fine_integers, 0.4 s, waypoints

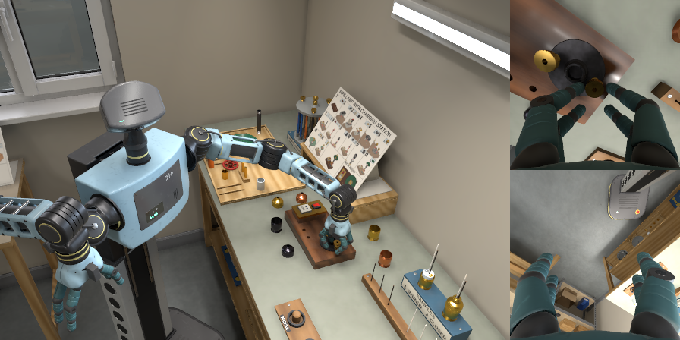R 271 -389 424, 0 0 -100, 0 100 0, 112, tips 19 -66 131, 19 66 131, -19 66 131, -19 -66 131. L 560 348 72, 0 0 -100, 99 -15 0, 28, tips 19 22 131, 19 -22 131, -19 -22 131, -19 22 131. Base. Camera 854 -699 1175, -41 69 -59, 86 51 0
27123,-38937,42441,15,-31398,-14,11170,1858,-6585,13116,1857,6570,13121,-1857,6570,13121,-1857,-6570,13121,55985,34842,7236,-23820,-20461,4,2823,1872,2244,13096,1857,-2198,13134,-1857,-2174,13092,-1857,2198,13098,0,0,0

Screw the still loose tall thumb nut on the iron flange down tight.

27121,-38937,42443,14,-31393,-5,11170,1858,-6583,13117,1857,6567,13123,-1857,6567,13123,-1857,-6567,13123,57668,35450,7253,-10276,-29664,-27,2846,1872,2263,13077,1857,-2207,13129,-1857,-2207,13101,-1857,2209,13105,4,-3,0
